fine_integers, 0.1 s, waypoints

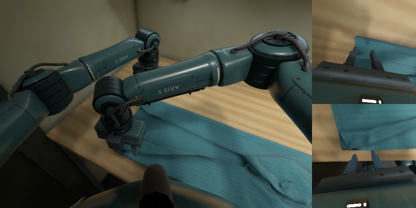R 325 84 866, 0 -1 -100, -24 -97 1, 41. L 567 22 868, -1 -1 -100, -48 -88 2, 38. Base. Head 0 46. Camera 110 0 1275, 70 0 -72, 0 -100 0
32546,8352,86608,31051,-3767,69,4105,56701,2233,86762,30316,-7694,-108,3814,0,0,0,-13,8013

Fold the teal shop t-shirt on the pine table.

32544,8349,86603,31043,-3735,56,4105,56754,1209,86762,30283,-7924,-4,3814,-119,61,176,2,8040
